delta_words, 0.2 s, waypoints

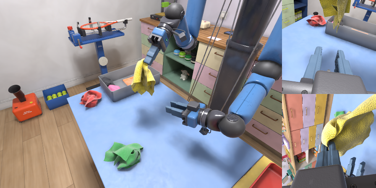R 21 280 572, -50 67 -55, 31 73 61, 2. L 111 438 468, -75 19 63, 64 -1 77, 28. Base. Camera 607, -2 62 79, 100 3 0

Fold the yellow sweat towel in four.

R away 1 open 3 L left 47 down 12 away 52 tipaway 12 cw 9 tipleft 12 B500500500
